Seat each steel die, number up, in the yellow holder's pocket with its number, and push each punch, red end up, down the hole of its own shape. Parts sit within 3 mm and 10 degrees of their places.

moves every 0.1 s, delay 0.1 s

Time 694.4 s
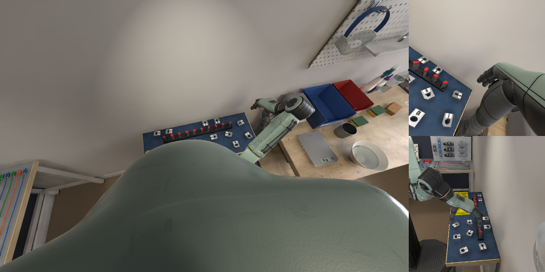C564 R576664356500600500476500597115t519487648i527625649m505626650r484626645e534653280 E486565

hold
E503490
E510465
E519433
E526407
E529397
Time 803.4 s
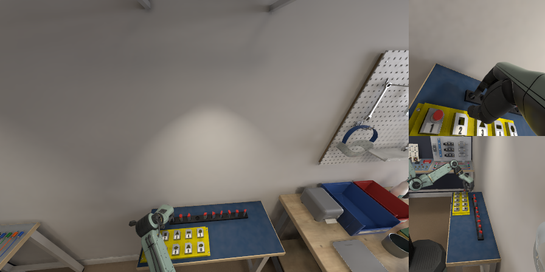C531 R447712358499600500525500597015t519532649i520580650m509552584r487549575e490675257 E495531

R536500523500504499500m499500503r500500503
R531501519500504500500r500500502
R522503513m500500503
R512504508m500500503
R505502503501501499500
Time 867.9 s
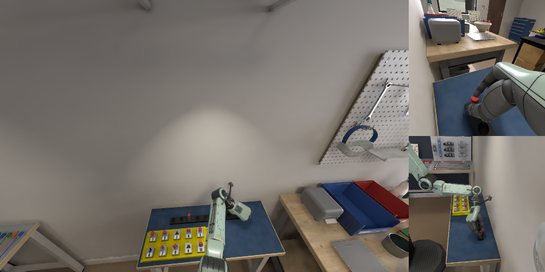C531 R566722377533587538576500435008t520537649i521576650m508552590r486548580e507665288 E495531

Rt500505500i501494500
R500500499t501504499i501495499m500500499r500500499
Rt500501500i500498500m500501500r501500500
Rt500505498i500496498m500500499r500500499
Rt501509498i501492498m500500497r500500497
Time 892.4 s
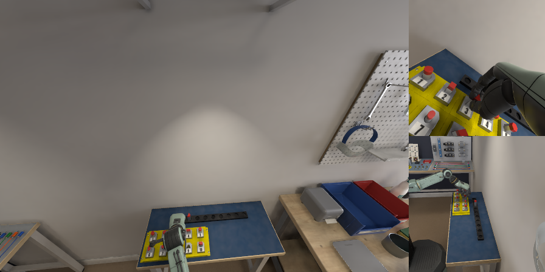C531 R460719347497600504491496599001t520545647i531564650m508566649r486551567e501676236 E495531

R500505500
R500505499
R500505499
R500505500
hold
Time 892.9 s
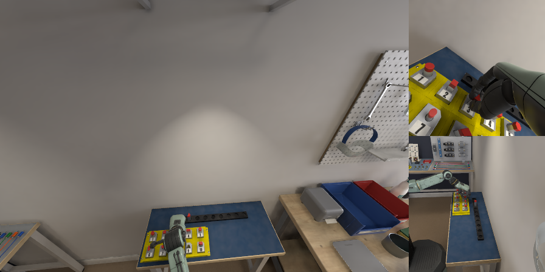C531 R460723347497600504491496599001t520545647i531564650m508566649r486551567e502676236 E495531

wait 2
Rt501505499i499497499m499497499
R500499500t500501500i500499500m500499500
Rt500499500i500501500m500501500
R500499500
Rt500499500i500501500m500501500
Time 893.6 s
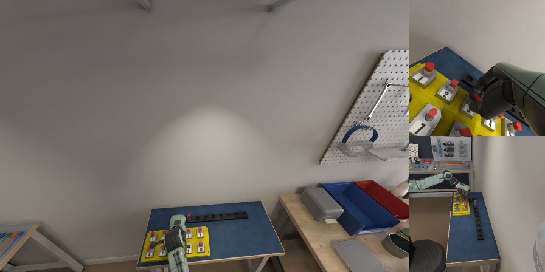C531 R460723347497600504491496599003t520544648i531565650m508567649r486551567e502676236 E495531

R500498500t500499500i500501500m500501500
R500494500t500497500i500504500m500504500
R500489500t500496500i500505500m500505500
R502484503500500497500t500497500i500504500
R504481508500500494500t500499500i500501500r500499502
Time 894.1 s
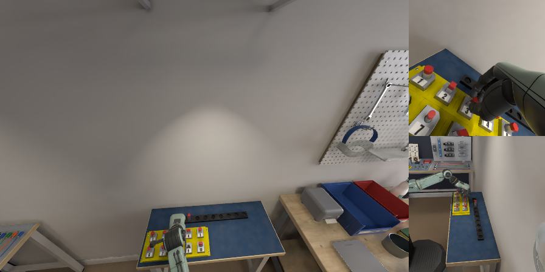C531 R461718347499600504491495599012t520540648i531571650m508572649r486551567e501676237 E495531

R507484515500500490500t500496500i500506500m500504500r500499506
R509490521499500485500t500496501r500499506
R510494524499500483500t500497501r500499507
R511497524500501483500m500502501r500499506
R511499523501501483500r500499506
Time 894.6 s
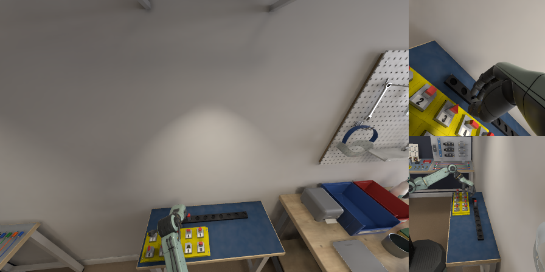C531 R467713358525597504491499600021t520536649i531576650m508576649r487549576e495676250 E495531

R510499523501501484500
R509500521501500485500
R508501517500500487500
R505502511500500492500
R503503507501500495500
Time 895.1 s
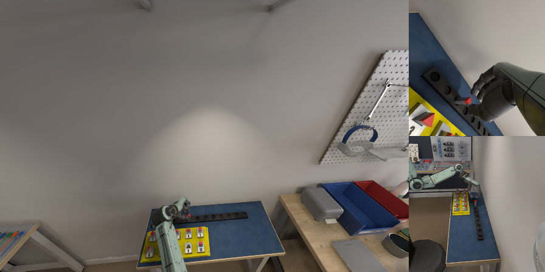C531 R473713368548588504491501600021t520536649i531576650m508577650r487549579e490674260 E495531

R502502503
hold
R500500500500500500500
R500500500
R500502500
R502509500
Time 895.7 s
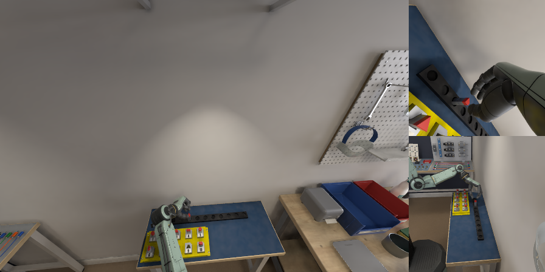C531 R473713369550586504492500600021t520536649i531576650m508577650r487549579e489674261 E495531

R504516500
R504518499
R502516500t500502500i500498500m500498500
R501512500t500506500i500494500m500494500
R500509500
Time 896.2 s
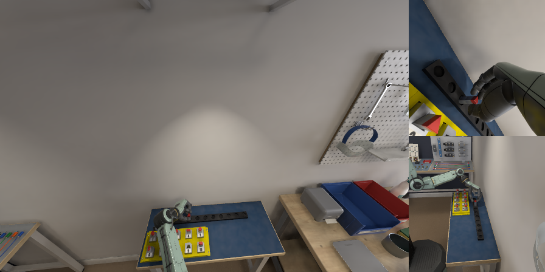C531 R474721369550586504492500600019t520537649i531576650m508576650r487549579e490674260 E495531

Rt500505500i500494500m500494500
R500501500t500505500i500494500m500494500
Rt500502500i500494500m500499500
Rt500500499i499493500m500500499
Rt500504499i499498499m500496498
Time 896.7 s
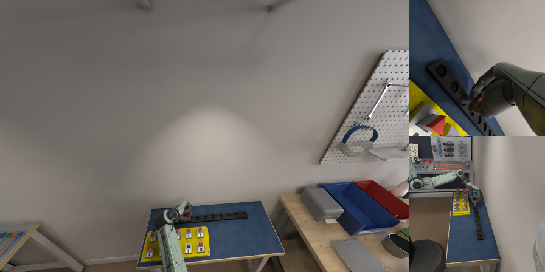C531 R474723369550586504492500600007t520542649i532567651m508570651r487549579e490674260 E495531

Rt500508498i499498499m500493498r500500499
Rt501511497i499499498r500500496
hold
Ri499498499m499494497r500500496
Rt500508498i499497499r500500497
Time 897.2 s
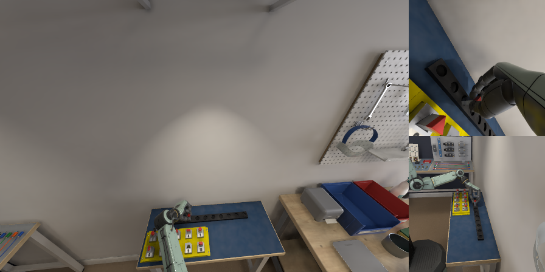C531 R474723369550586504491500600005t520544649i531566650m509569651r487549576e490674260 E495531

hold
R500499500r500501497
R500494500r500501497
R500489499r500501497
R500486496500495501500t500509497r500501497
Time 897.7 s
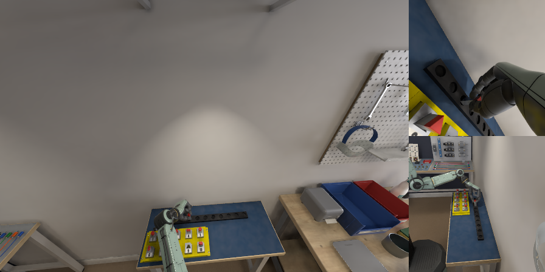C531 R474721369550586504491500600005t520543649i530566650m508569651r487550571e490674260 E495531

R501485492500489501500
R503486489500485501500t500510497i500496499m500493497r500501498
R503487488500483502500t500510497r500501498
R502489487500483502500t499510497
R502490488500483501500
